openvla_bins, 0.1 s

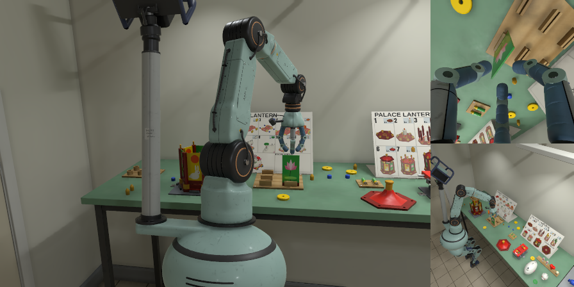R 305 21 1306, 3 98 21, 18 -21 96, 33, tips 0 -25 146, 21 12 147, -21 12 146. Base. Camera 1274, -4 -98 -21

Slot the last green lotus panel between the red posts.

127 131 129 128 130 129 47 128 132 128 124 126 128 132 126 128 128 128 128
